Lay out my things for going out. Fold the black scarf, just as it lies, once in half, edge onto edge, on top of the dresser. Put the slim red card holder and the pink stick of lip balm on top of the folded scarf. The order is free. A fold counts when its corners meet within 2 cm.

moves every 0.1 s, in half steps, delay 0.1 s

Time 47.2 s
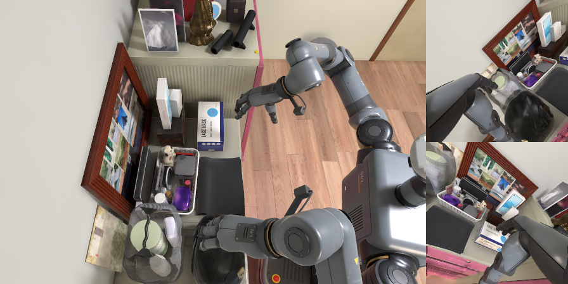C559 R542688382501600500403501524096t517487622i529606624m506607625r482607621e618681436 L519662283500600501597501476096t517513622i529394623m506393625r482393621e572663205

hold
R500496500 L500496500
R500488500e500488500 L500488500e500488500
R500476500e502474501 L500476500e501474498
R500464500e502462501 L500464500e501462498
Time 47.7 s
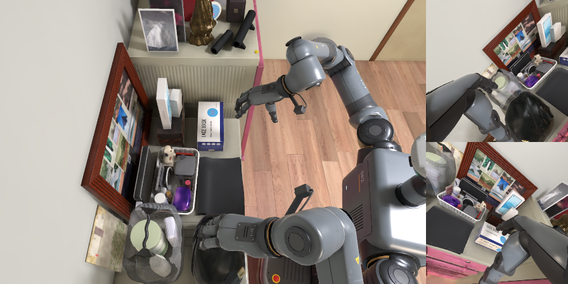C559 R542686382501600500403501524096t517487622i529606624m506607625r482607621e618679436 L519659283500600501597501476096t517513622i529394623m506393625r482393621e571660205

R502454501e500456500 L503454499e500456500
R503446499e496454498 L503446499e496454503
R501444498e495452497 L500444500e495454504
R498454499e498456499 L499454502e499456502
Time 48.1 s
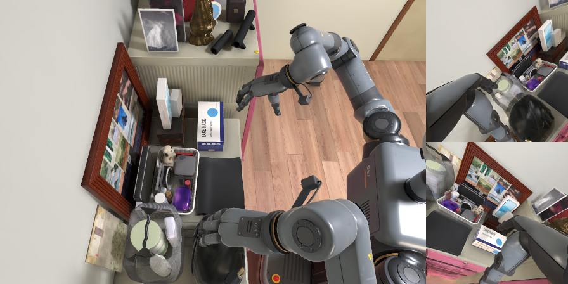C559 R543674382501600500403501524096t517487622i529606624m506607625r482607621e618669435 L519648283500600501597501477096t517513622i529394623m506393625r482393621e571651205

R499462502e500460500 L500462500e500460500
R500460500e502460501 L500460500e501460498
R501456498e500458500 L500456500e500458500
R501460498e500460500 L501460498e501460498
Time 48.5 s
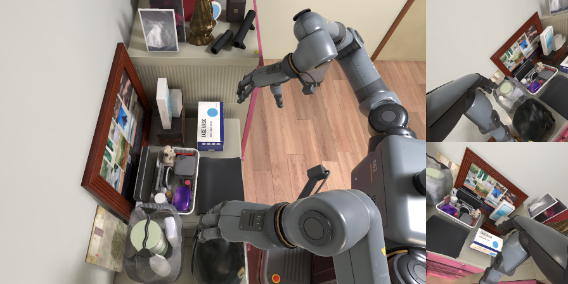C559 R542667382501600500403501524096t517487622i529606624m506607625r482607621e618662435 L519640283500600501597501476096t517513622i529394623m506393625r482393621e571644205

R500458500e500458500 L501458498e500458500
R500456500e500456500 L500456500e500456500
R500456500e500456500 L499456502e500456500
R500458500e500458500 L502458501e500458500
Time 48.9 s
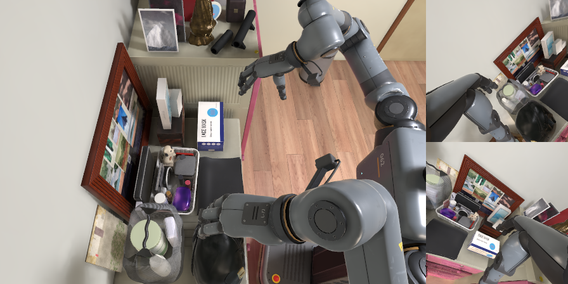C559 R542656382501600500403501524096t517487622i529606624m506607625r482607621e617650435 L519630283500600501597501476096t517513622i529394623m506393625r482393621e571632206

R500460500e502460501 L502460501e501460498
R502460501e502460501 L500460500e501460498
R502460501e502458501 L500460500e501458498
R500468500e506460501 L500468500e506458494
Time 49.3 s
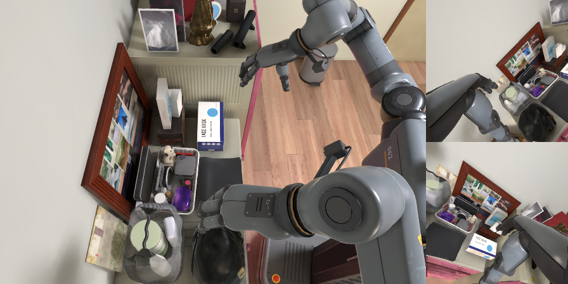C559 R543649382501600500403501524096t517487622i529606624m506607625r482607621e618644435 L519622283500600501597501476096t517513622i529394623m506393625r482393621e571626205

R500478500e506470501 L500480500e506470494
L501492498
R500498500
hold
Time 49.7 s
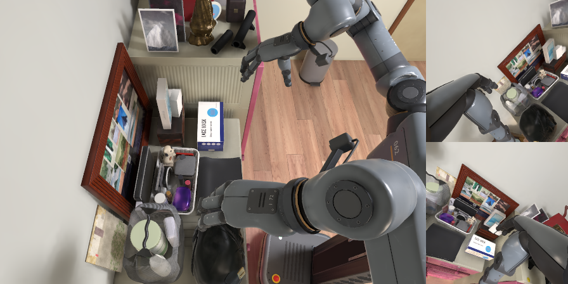C559 R543645382501600500403501524096t517487622i529606624m506607625r482607621e618638436 L519618283500600501597501477096t517513622i529394623m506393625r482393621e572620205

hold
hold
hold
R502500496497500501500
R498506490493500501500
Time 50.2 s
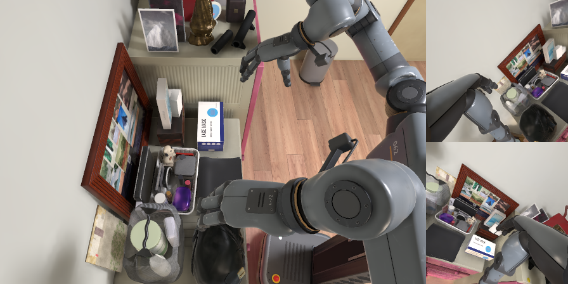C559 R542645382501600500403501524096t517487622i529606624m506607625r482607621e618638436 L519618283500600501597501476096t517513622i529394623m506393625r482393621e572620205

R497512480487500500500
R496518469478502499500e502508501
R495522459471504498500e505508503
R496526448462504498500e507514504
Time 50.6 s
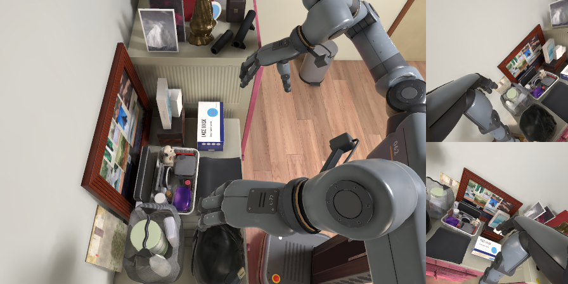C559 R542648377501599487403504524096t517487622i529606623m506607625r482607621e619640436 L519618283500600501597501476096t517513622i529394623m506393625r482393621e572620205

R499526438453506495500e505520503
R503524431444512490500e509522505
R507522424435516486500e513522505
R506516421426520481500e514524503
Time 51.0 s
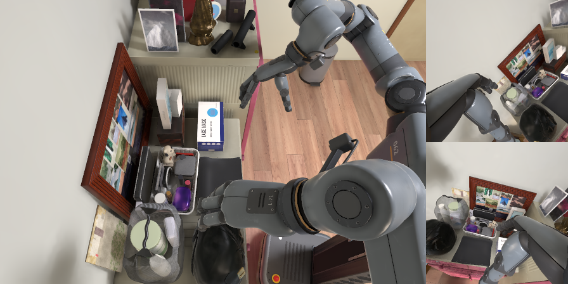C559 R542653362504588453406519527096t517487622i529606623m506607625r482607621e620644437 L519618283500600501597501477096t517513622i529394623m506393625r482393621e572620205

R506506421418524474500e516530504
R505494423410530465500e516534504
R501482435404536455500e519534503
R492474451399542448500e521534502
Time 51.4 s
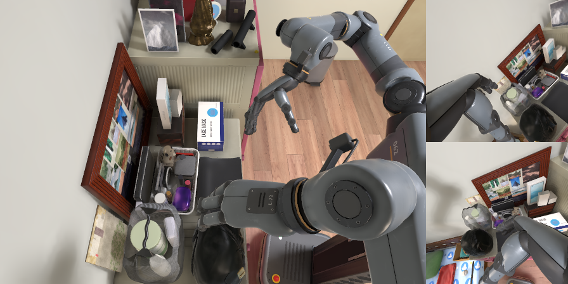C559 R543652343505543410420555522096t517487622i529606623m506607625r482607621e623651438 L519618283500600501597501476096t517513622i529394623m506393625r482393621e572620205

R483462468393546438500e526534503 Le500500500
R474448489390546434500e525528500
R465426511389542436500e522524501
R460410528394538443500e513518500
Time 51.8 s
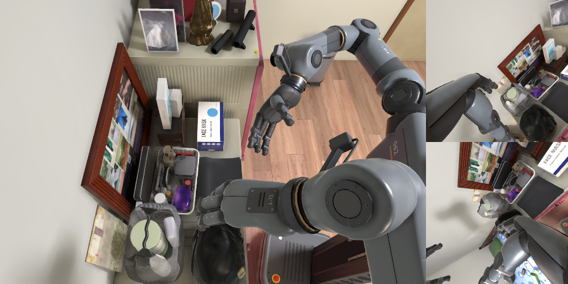C559 R539642338480479404452587491096t517487622i529606623m506607625r482607621e627656438 L519618283500600501597501476096t517513622i529394623m506393625r482393621e572619205

R458396541401532452500e504506500
R459392551411528459500e500494500
R460404558419526461500e496492500
R461424565424524459500e496494500 L500500500
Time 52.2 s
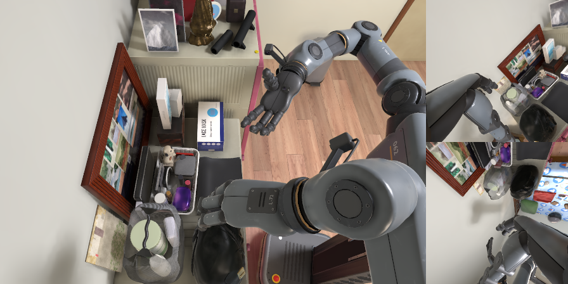C559 R529620347443438447477575438096t517487622i529606623m506607625r482607621e629657438 L519618283500600501597501476096t517513622i529394623m506393625r482393621e572620205

R461452565428524457500e496494500
R461476563431524451500e496492500
R465504556436524445500e496490500
R469526549441522441500e497492501
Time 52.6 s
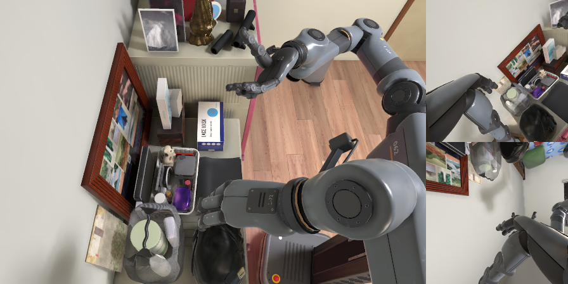C559 R517609364413450498482535408096t517487622i529606623m506607625r482607621e628654438 L519618283500600501597501477096t517513622i529394623m506393625r482393621e572620205

R476544537444520440500e489494499
R485554524441518437500e485502499
R490564510430514431500e469516495
R494582494416514423500e457536491 Le500500500
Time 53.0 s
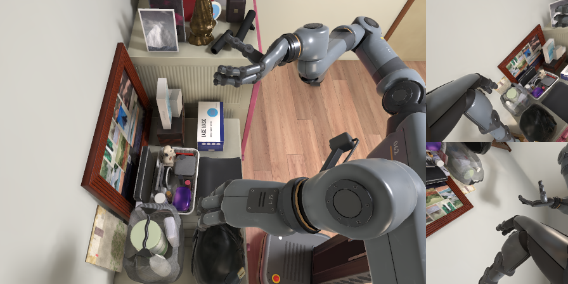C559 R512621373403501523477501403096t517487622i529606623m506607625r482607621e624655438 L519618283500600501597501477096t517513622i529394623m506393625r482393621e571620205

R496608482413514421500e455562483
R502634479417516426500e471584478
R512650482429518434500e494598474
R522644485439520440500e508596472
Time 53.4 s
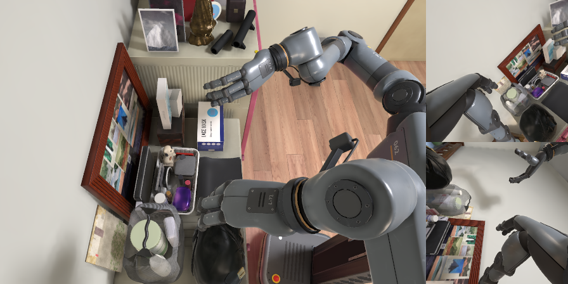C559 R513649369424564513455463419096t517487622i529606623m506607625r482607621e619672433 L519618283500600501597500477096t517513622i529394623m506393625r482393621e572619205

R530628487449522448500e518586471
R532610487455520453500e523574469
R533594486459520458500e525564470
R530580487465518463500e524554472
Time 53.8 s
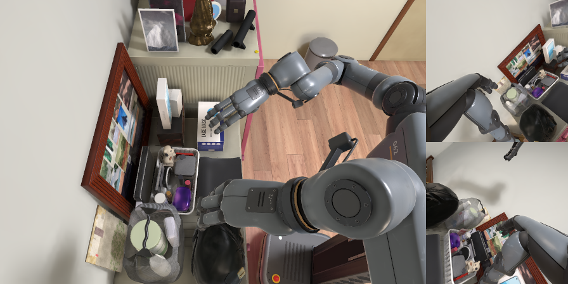C559 R521677365455589493429459443096t517487622i529606623m506607625r482607621e624689427 L519618283500600501597501476096t517513622i529394623m506393625r482393621e572620205

R527564487473516470500e523546474
R524552490477514474500e519536476
R518538492482510479500e516526483
R514526494487508486500e511518488
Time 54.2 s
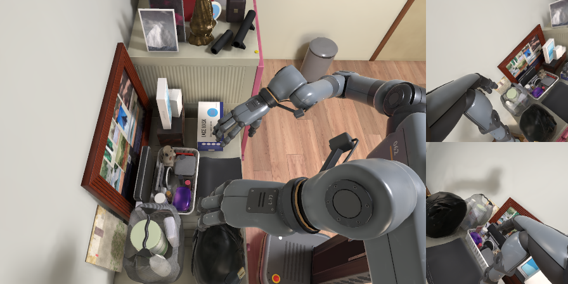C559 R527690362473594479415467460096t517487622i529606623m506607625r482607621e628697422 L519618283500600501597501476096t517513622i529394623m506393625r482393621e572620205

R508514498493504492500e506512492
R504506497
hold
R500500500500500500500
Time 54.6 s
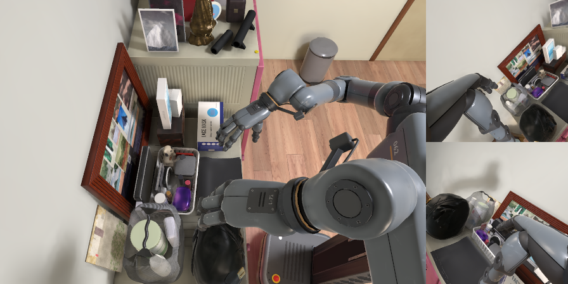C559 R529693361478594475412470464096t517487622i529606623m506607625r482607621e629699421 L519618283500600501597501476096t517513622i529394623m506393625r482393621e572620205

hold
Rt500501500i500499500m500498500r500499500
R502504501t500504501i500498501m500499500 L502510505
R506508501501500503500t500501500i500499500m500499500 L504524514502500501500
R506510501500500504500t500502501i500498501m500497500r500497500 L507548524504500502500
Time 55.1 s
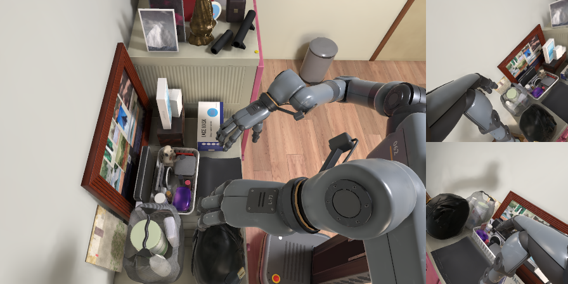C559 R529694361478594475412470464096t517490623i529605624m506606625r482606621e630699420 L519620284500600501597501477096t517513622i529394623m506393625r482393621e572620204

R506510501499500506500t500503501i500496501m500498500r500499500 L510568532503500504500
R508516502501500507500t500504501i500497501m500500501r500495500 L512584541504500505500
R511520501501500507500t500511502i500495501m500499500r501494500 L514592546505500503500
R512524502500500509500t500505500i500497500m500496500r500497500 L515596549505500503500
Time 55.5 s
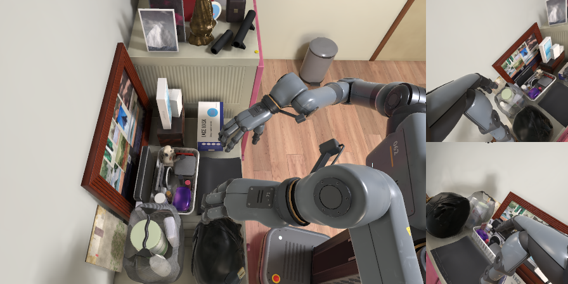C559 R531697362473593475413466464094t517493624i529601625m506605625r482602621e636701419 L521635291497600504597504477096t517513622i529394623m506393625r482393621e572624203

R512526502499500511500t500504500i499494500m500495500r500495500 L513592548505500503500
R511524501500502509500t500502499i500497499m500491500r500495500 L510572537505502503500
R509516500502500505500t500503500i500497500m500495500 L508548527501502503500e470538509
R507510499500500504500i500496500m500496500r500495500 L507534520501502503500e443588526
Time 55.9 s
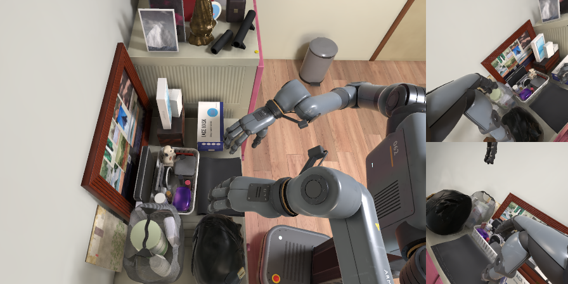C559 R533701362468591475415460464082t517499624i528595625m506599625r483596621e642703417 L523651300495600506597506477096t517513622i529394623m506393625r482393621e569627203

R504510500500500504500i500499500m500500499 L505530516e427640538
R502512501t500512501i500494501m500497500 L501530512502500501500e435662558
R502512501501500503500t499501500i500499500m500497500 L501530512502498501500e448662579
R506512501500500504500t499502499i500497499m500495500r500495500 L502536517502498501500e469662597
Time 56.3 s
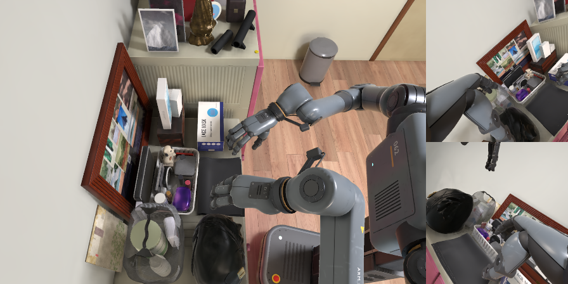C559 R534704362465590475417458464074t517503624i528592625m506595624r483592621e646704416 L524658303494599508597508476096t517513622i529394623m506393625r482393621e556653211

R512518502499500506500t500500499i500499499m500495500 L507550524502500501500e493656605
R514522503500500509500i500496500m500495500 L513560532501500503500e514626585
R514526503501500512500t500504500i499494500m500495500r500495500 L515566535501500503500e529594556
R515532501501500512500t500505500m500495500r500495500 L515580540503502504500e538570527
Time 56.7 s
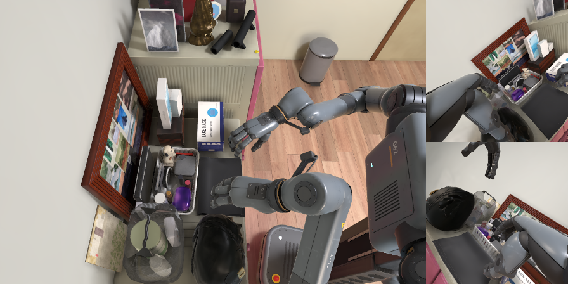C559 R536708363460588475419453464065t517507623i527588625m506588625r484587621e654705413 L525670309492599510597510477096t517513622i529394623m506393625r482393621e556689233

R515536501501500512500i500495500m500495500r500495500 L513592543504502505500
R512538499499500511500t500504500i500495500m500495500r500495500 L512594545504500505500
R509540500500500509500t500504500i500495500m500495500r500495500 L517596545503500506500t500496501i500504501m500504500r500505500
R505540503501502507500t500504500i500495500m500495500r500495500 L522594544504500514500t500489503i500506502
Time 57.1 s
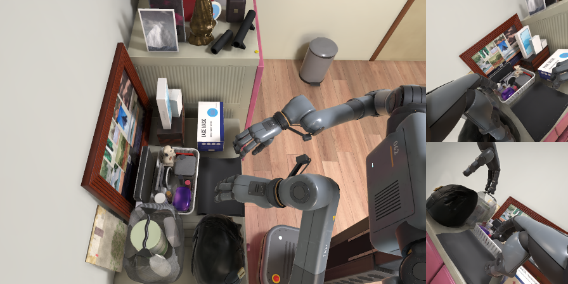C559 R538716363453584475424446464053t517512624i527581625m506582625r484581621e663706409 L527689319489599513597513477096t517513622i529394624m506393625r482393621e563698232

R505536503501502507500t500504500i500495500m500495500r500495500 L528588537505500521500t500499500i500501500m500501500r500501500
R504534500500500504500t500504500i500496500m500495500 L533576527504502527500t500498500i500503500m500505500r500504500
R500534500t500504500i500497500m500496500 L539562516503502533500t500495500i499508500m500510500r501509500
R496534500499500502500i500498500m500499500r500499500 L538548509502500535500t500487500i499513500m500512500r501512500e524510481
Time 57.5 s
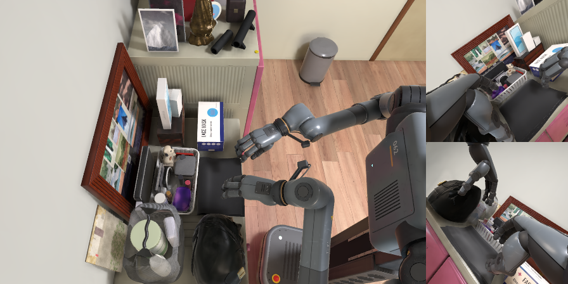C559 R539723363449582475426443464044t517516624i526575625m506577625r485575621e666706407 L532705326476596515594527478094t517508623i529398625m506397625r482397621e569702229

R496532500t501515498i499491499m500496499 L536546506502500535500t500487500i499512500m500512500r501512500e520506484
R496528500t500501500i500499500m500499500 L530554503502500535500t500489500i499511500m500512500r501512500e522508485
R496524500i500502500 L523568503500502530500t500488500i499512500m500512500r501512500e523510487
R497518501t499494501 L510576503499502518500t500486500i499511500m500512500r501512500e518508492
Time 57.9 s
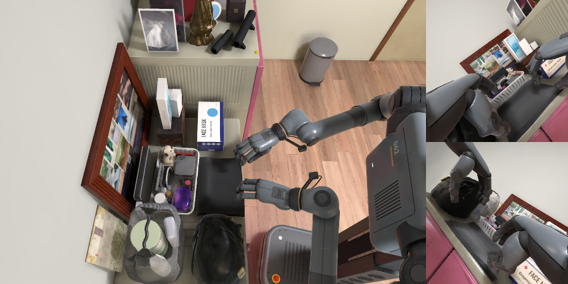C559 R538730363449582475426443465032t517524623i526571624m506573624r485575621e666707406 L539718327449585515582553478061t517492624i527415625m506414625r484415621e575704225

R498514499 L497574501501500507500t500489500i499511500m500512500r501511500e513506493
R498514499 L493556501t500491499i500505499m500503499r501506500
R496510500 L494534499t500502500i500502500m500501500r500501500
R497504501 Lt500499500i500501500m500502500r500501500
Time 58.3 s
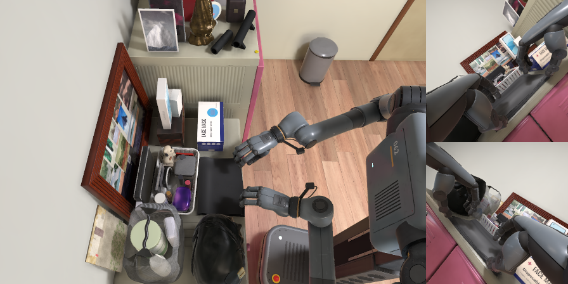C559 R538733363449582475426443465038t517519624i526574625m506574624r485575621e665707406 L538732328445582515579557478036t517479623i526427624m506425624r485426621e578705225

Lt501487497i499509498m500506499
Lt500499500i500501500m500501500r500502500
L500500500t500493499i500504500m500502500
R499506502 L497506501t499506501i500496501m500499501
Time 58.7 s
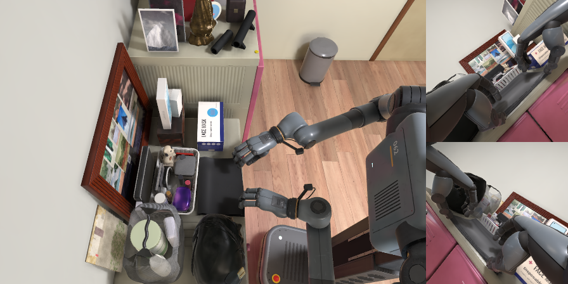C559 R538734363448582475426443465038t517519624i526574625m506574624r485575621e665707406 L538732328445582516579557478028t517474623i526431624m506428624r485427621e578705224

R494520503 L490516502
R491532504 L486526501
R490540506 L486534501
R492540507 L488534501
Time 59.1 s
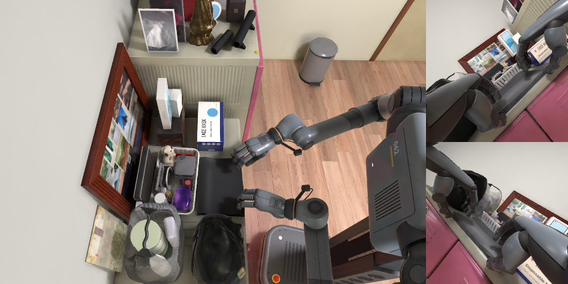C559 R537737364448582475426443465038t517519624i526574625m506574624r485575621e664707406 L537736328445582515579557478033t517478623i526428625m506428625r485428621e578706225

R496530503 L494526499
R500518500 L498516499e496498500
R501508498
L501502498
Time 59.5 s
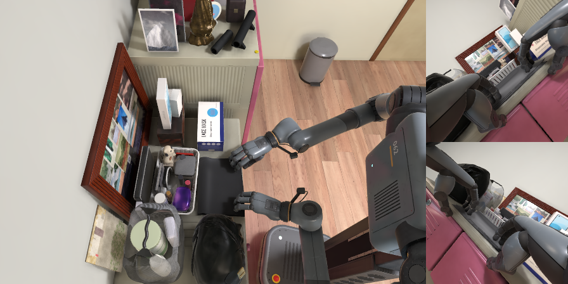C559 R536744365448582475426442465038t517519624i526574625m506574624r485575621e662708407 L535741328445582516579557478034t517478623i526428625m506428625r485428621e578706225

R500502500
L500502500
hold
Lm500502499
Rt500503500i500498500m500498500r500498500 Lt500498500i500502500m500503499r500502500
R503502499t500505499i500499500m500499500r501494500 L502500501t501495500m500502500r500505500
R505500498t501511498i500495499m500497499 L504500500t500499500i500501500r500502500
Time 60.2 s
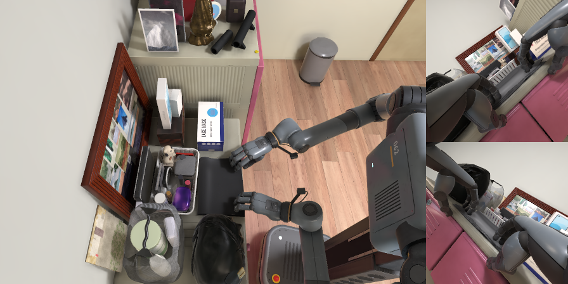C559 R536744365448582475426442465037t517521624i526574625m506574625r485574621e663708407 L535741328445582516579557478033t517478623i526428625m506427624r485429621e578706225

R505500498t500503500i500496500m500495500r500497500 L506500501t500499500i500501500m500501500r500504500
R505498498t500502500i500496500r500497500 L508498502t501492499i500506499m500503499r500503500
R508498498t500500501i500496500m500496500 L508498502t500497501i500504500m500505500
R506498497t500502501i500495500m500495500r500496500 L505496503t500498501i500504500m500505500r500503500
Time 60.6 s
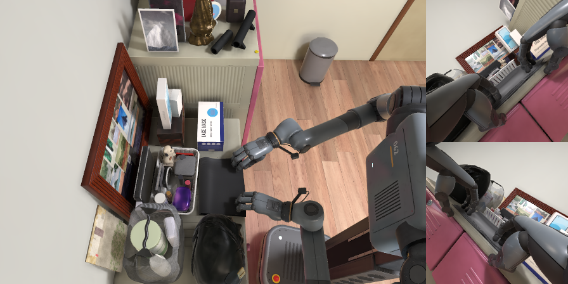C559 R537744364448582475426442465029t517526623i526571625m506572625r486568621e664708406 L536741328445582515579557478026t517472623i526431624m506429624r486433621e578706225

R505498498t500503500m500494500 L504496502t499499500i500504500m500505500
R504498497t500504500i500495500r500496500 L504498502t500496500i500505500m500506500r500504500
R504498497t500504500i500495500m500494500r500497500 L504498502t500496500i500505500m500505500
R503498499t500504500i499495500m500494499r500495500 L504498502t500496500i500505500m500506500r500504500
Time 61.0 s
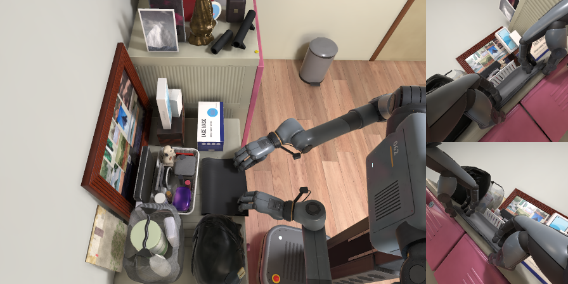C559 R538743364448582475426443465023t517529624i525567625m506568625r486565621e665707406 L537741328445582516579557478020t517471623i525435625m506433625r486436621e578707226

R503496499t500504500i499494500m500493499 L502498501t500496500i500505500m500506499
Rt500504499i500496499m500497499r500496500 L502498501t501490497i500506498m500504498r500504500
R501498498t501514496i499491497m500494498r500496500 L500498500t502480493i499511496m500507497r500505500
R501498498t502524491i499486495m500492497 L500498500t503474489i499515494m500509496
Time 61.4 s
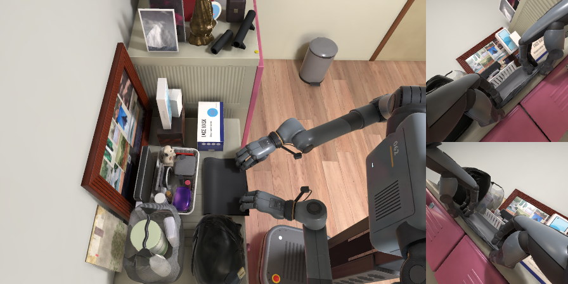C559 R539742364448582475426443465014t517533623i525563625m506563625r486559621e665707406 L538740329445582516579557478010t517466623i525439625m506438624r486441621e579707226

R501498498t503524490i499485495m500492497 L500500500t503478491m500508497
Rt503518492r500499500
Rm500493497r500499500
hold
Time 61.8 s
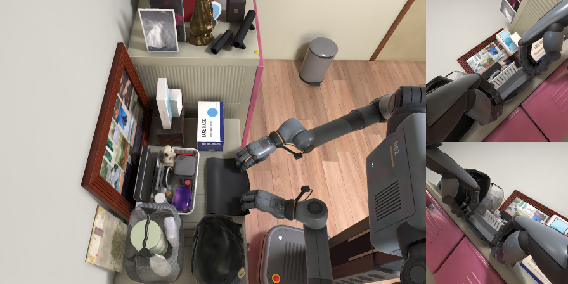C559 R539741363448582474426442465002t517543621i525560624m506561624r487556621e666707406 L538739329444582516579558478002t517458621i525439624m506440624r487444621e579707226

Rt502516493i499486495m500492497r500499500
Lr500502499
Rr500499500
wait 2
R496494503502500492500 L496494498498500492500
R495482502501500482500 L494482499498500483500
R492466502501500473500t503516493i499486495 L490468497499500472500
R489454503499500468500m500492497 L488456498499500468500i499514495m500506498e481484497
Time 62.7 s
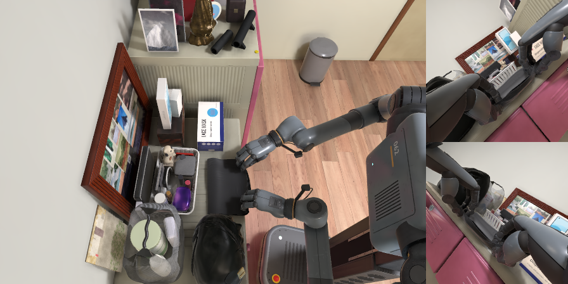C559 R538739363455586475422449465001t517543621i525559624m506561624r487555621e662708407 L538736329452586516583551478000t517457620i525440624m506441624r487444621e578706225

R487448502501498464500 L487450500498500465500
R487450502501498464500r500499500e431490536 L486450501498500465500
R484454505499500463500t503517493i499486495 L482452504499498463500t503484493i499514495r500502500
R478458504499500463500 L478456504499498463500
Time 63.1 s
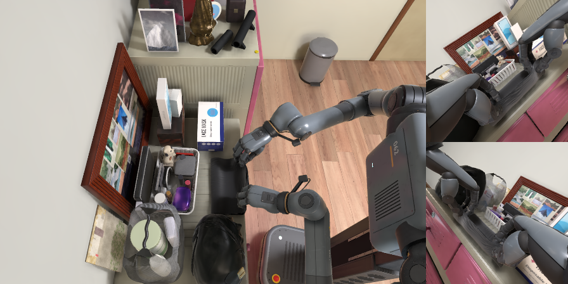C559 R536729364479594475411471464001t517543621i525559624m506561625r487555621e648706414 L536726329475596516593528477000t517457621i525441624m506441624r487444621e573703226

R466466504501500464500 L464466503498500465500m500507497
R454476505500500466500m500491497 L453478502499500468500t503483493
R455486503499500472500r500499500 L455488503499500472500e473484517
R465490502501500482500t503518492 L465492502500500479500i499514495e477486513
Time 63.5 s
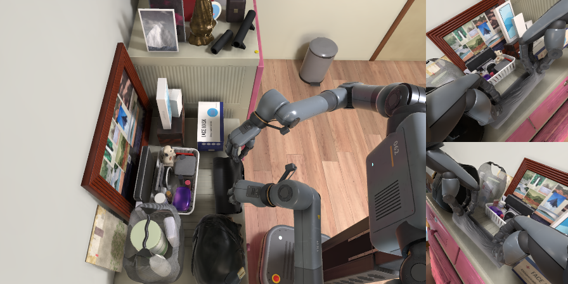C559 R531723365501597475407492465001t517543621i525559624m506561625r487554621e632703417 L530720329497599516597506478000t517457621i525441624m506441624r487444622e569702230

R484496500500500491500i499485494m500491496 L484496500i499515494r500502499
hold
L504498500500500500500
hold
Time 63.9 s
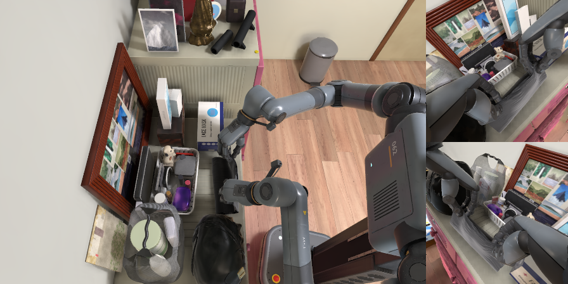C559 R526721365510596475407500465000t517543621i525559624m506560625r487554621e623701417 L526719330507598516597497477000t517457621i525441625m506441624r487445621e566700231

hold
hold
hold
R500500500
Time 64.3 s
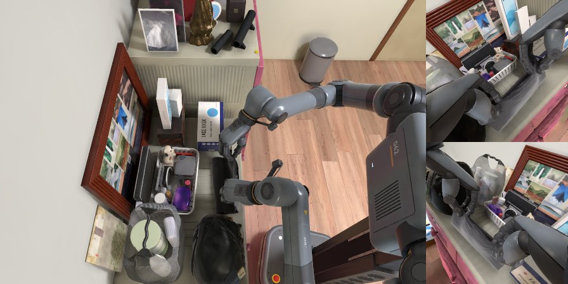C559 R526721365510596475406500465000t517543621i525559624m506560625r487554621e624701417 L526719330507598516597497477000t517457621i525441625m506441624r487445621e566700231

R500500500 L501500498
hold
hold
hold
